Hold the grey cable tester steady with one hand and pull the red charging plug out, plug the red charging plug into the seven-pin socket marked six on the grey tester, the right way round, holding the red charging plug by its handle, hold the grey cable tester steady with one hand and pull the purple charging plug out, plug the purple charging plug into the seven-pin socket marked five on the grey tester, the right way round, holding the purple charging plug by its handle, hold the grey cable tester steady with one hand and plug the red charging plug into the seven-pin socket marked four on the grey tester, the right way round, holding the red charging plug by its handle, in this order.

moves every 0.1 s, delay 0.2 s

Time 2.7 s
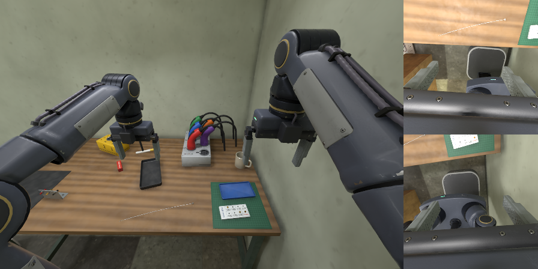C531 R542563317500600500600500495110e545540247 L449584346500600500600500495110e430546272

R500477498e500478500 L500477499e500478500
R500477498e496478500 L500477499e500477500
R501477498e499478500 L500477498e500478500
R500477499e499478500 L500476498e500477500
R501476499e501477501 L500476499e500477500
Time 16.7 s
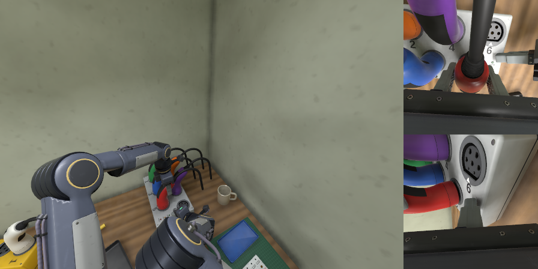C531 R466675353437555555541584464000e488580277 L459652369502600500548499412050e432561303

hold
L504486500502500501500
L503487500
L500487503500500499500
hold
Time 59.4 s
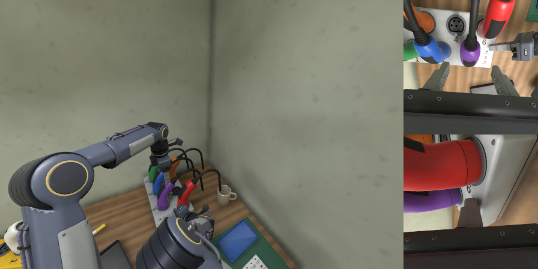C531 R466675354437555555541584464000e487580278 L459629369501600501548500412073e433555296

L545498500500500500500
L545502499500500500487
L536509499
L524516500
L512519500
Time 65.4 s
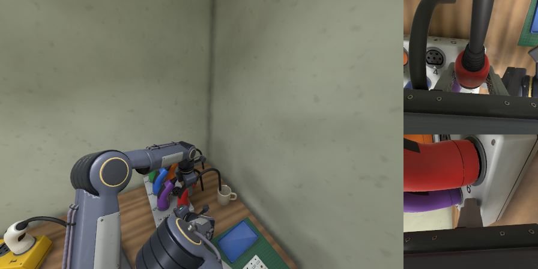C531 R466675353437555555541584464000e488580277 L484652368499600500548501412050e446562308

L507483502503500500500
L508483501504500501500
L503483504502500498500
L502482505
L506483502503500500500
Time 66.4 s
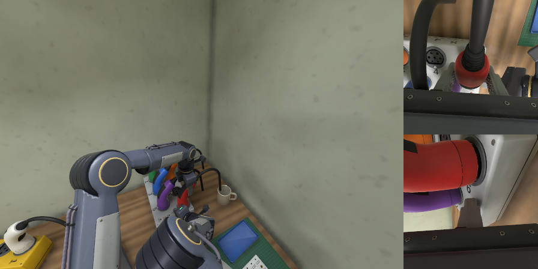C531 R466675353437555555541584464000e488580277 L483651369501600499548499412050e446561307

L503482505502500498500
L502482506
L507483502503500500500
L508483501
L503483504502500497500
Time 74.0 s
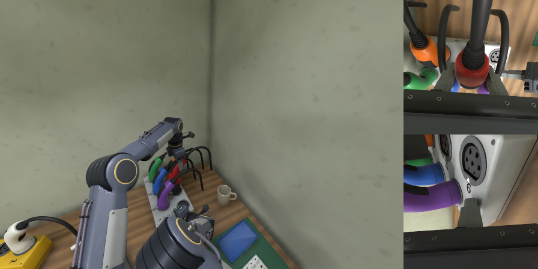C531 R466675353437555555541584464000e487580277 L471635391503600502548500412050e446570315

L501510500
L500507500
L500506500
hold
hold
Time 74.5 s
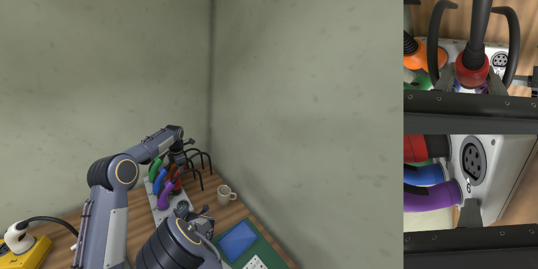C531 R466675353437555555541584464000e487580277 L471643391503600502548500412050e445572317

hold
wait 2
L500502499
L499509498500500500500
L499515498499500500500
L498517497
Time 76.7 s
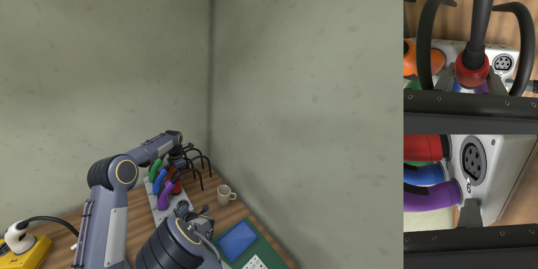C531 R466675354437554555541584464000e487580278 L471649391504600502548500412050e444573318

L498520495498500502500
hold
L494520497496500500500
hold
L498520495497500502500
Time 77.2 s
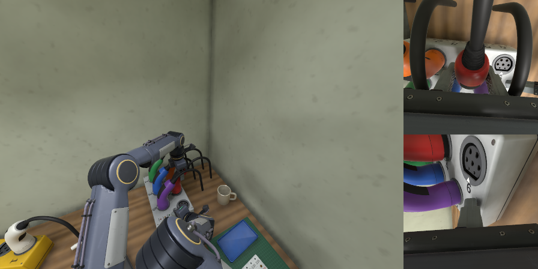C531 R466675354437554555541584464000e487580278 L471650391502600504548502412050e445572318

hold
L494520497496500500500
L492520497
L498520495497500502500
L500521494
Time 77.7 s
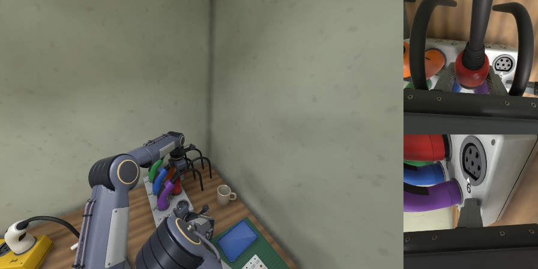C531 R465675354437554555541584464000e487580278 L471650391502600503548502412050e444573318

L494520497496500500500
L492520497
L497520494497500502500
L499521494498500504500
L494520497496500499500
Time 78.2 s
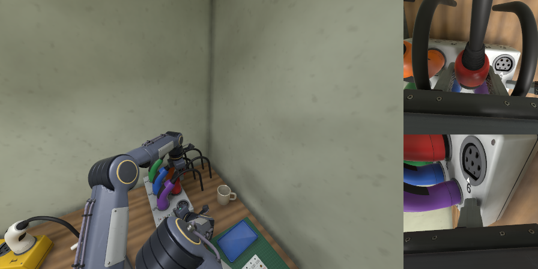C531 R466675354437554555541584464000e487580278 L470651391505600502548499412050e444574319

L493520497495500498500
L498520495497500502500
L500521494
L494520497496500500500
L492520497
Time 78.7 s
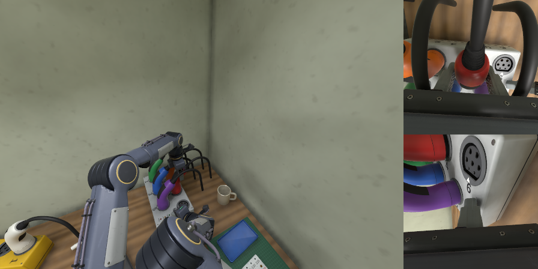C531 R466675354437554555541584464000e487580278 L471651391505600502548499413050e444573318

L497520494497500502500
L499521494
L494521497496500500500
hold
L497520494497500502500
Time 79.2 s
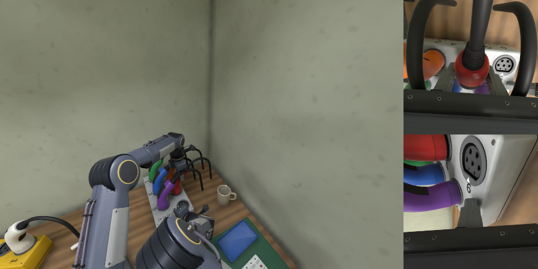C531 R466675354437554555541584464000e487580278 L471651391502600503548502413050e445573318

L499521494
L494521496496500500500
hold
L498521494497500502500
L499521494498500503500
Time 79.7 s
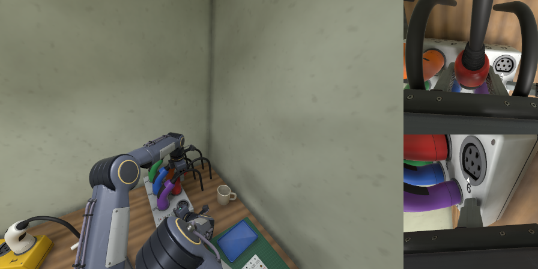C531 R465675354437554555541584464000e487580278 L471652391502600503548502413050e444574319

L494520497496500499500
L493520497
L498520494497500502500
L499521494
L494520496496500500500
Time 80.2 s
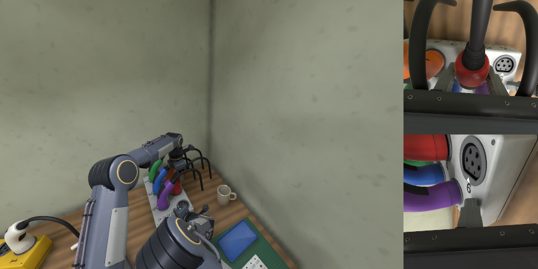C531 R466675354437554555541584464000e487580278 L470652391505600502549499413050e444574319

L492520497495500497500
L494520496496500500500
L497521495
hold
L496520495
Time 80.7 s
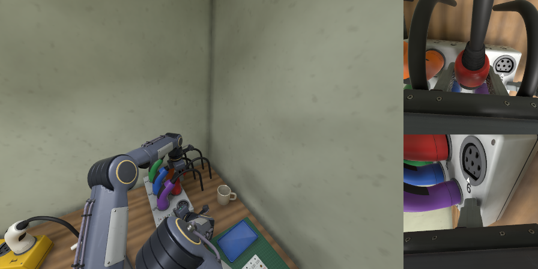C531 R466675354437554555541584464000e487580278 L471652391505600502549499413050e443574319

hold
hold
L497521494497500502500
L498522493498500503500
L496522493497500502500
L492522496494500498500
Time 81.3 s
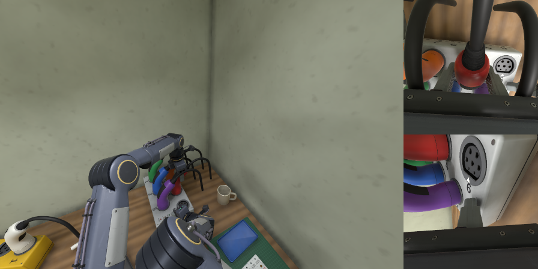C531 R466675354437554555541584464000e487580278 L471653391503600503549502413050e444574319

L492523496
L497523493496500502500
L498523492
L493522495496500500500
hold
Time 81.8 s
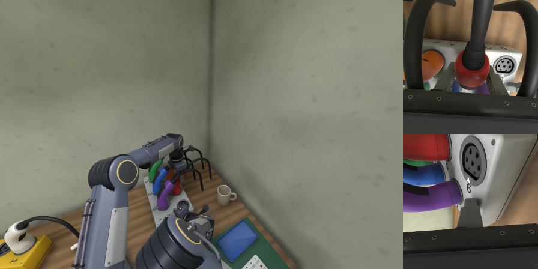C531 R466675354437554555541584464000e487580278 L471653391504600503549500413050e444574319

L497523493497501503500
hold
L493523495495500500500
L491523495
L493523494496500501500
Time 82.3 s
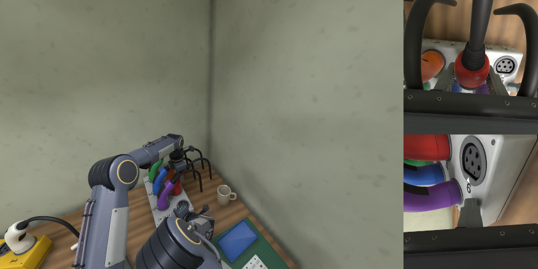C531 R466675354437554555541584464000e487580278 L471653391503600503549501413050e444574318

L494523493
L495523493496500502500
hold
hold
R504514498 L497514496498500501500
R504512498 L499507499500500500510
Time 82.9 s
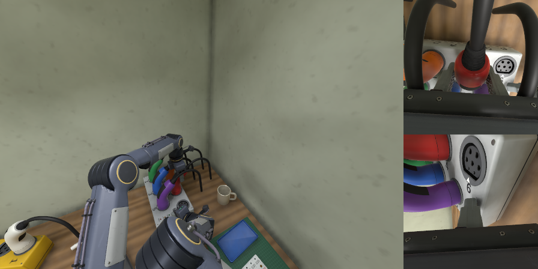C531 R465675354437554555541584464000e487580278 L471653391505600503549500413050e443574319

R504511498 L500505500
hold
hold
hold
hold
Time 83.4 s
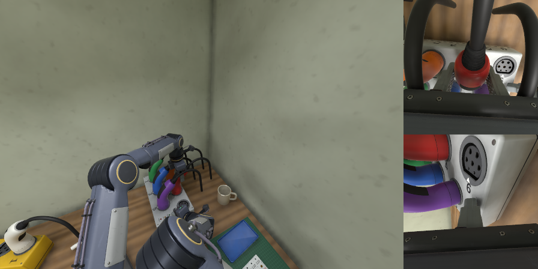C531 R466675353437556555542583463000e488579277 L471653391505600503549500413057e444574318

R504509498 L499504499
R505502496 L500499499
R506492494 L500491499
R509480490e512477489 L500475499
R509468487500500499522e518469484 L501458499
R514463481e520466478 L500447499
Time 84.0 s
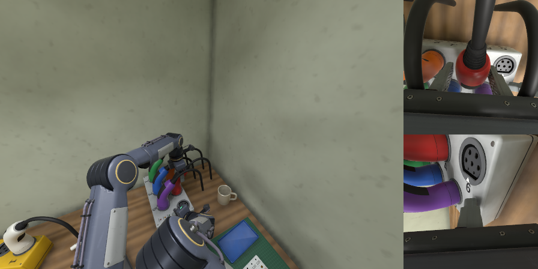C531 R468673351439558554544581462000e489577275 L471651390505600502549499413059e444573317

R517462477500500500538e515471469 L501444499500500500520
R518465476e514475469 L501447498
R516471478500500500540 L501454498500500500529
R512480485500500500536 L501467499
R508488490 L501480499
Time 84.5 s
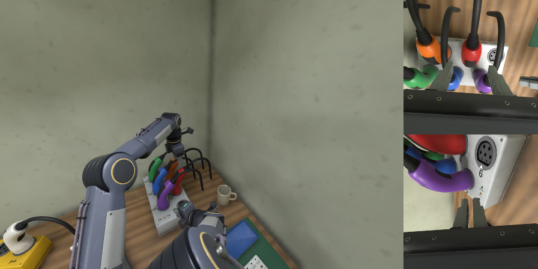C531 R475655342439558554544581462015e497562262 L471625390505600503549500413060e446568313

R504495495 L501491499
hold
hold
hold
hold
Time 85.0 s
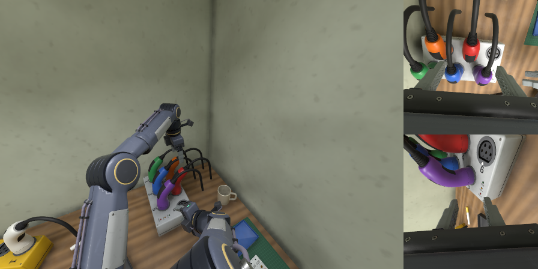C531 R477650339439558554544581462044e502556257 L471617390505600503549500413089e448568313

hold
hold
hold
L501500498
hold
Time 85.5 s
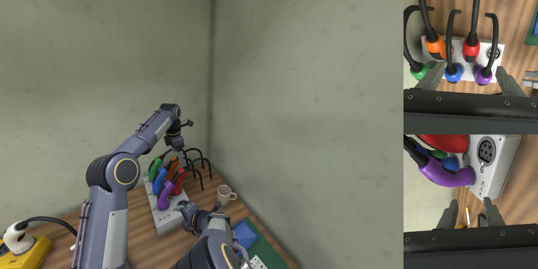C531 R477650339439558554544581462044e502556257 L471618390505600503549500413089e448568313

hold
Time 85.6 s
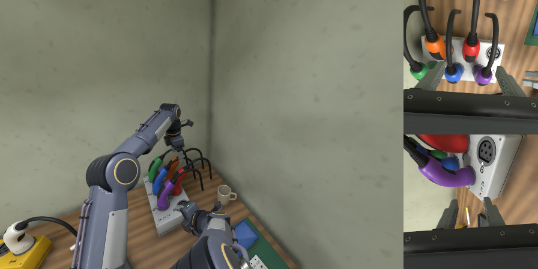C531 R477650339439558554544581462044e502556257 L471618390505600503549500413089e448568313

L501500499
hold
hold
hold
hold
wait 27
done
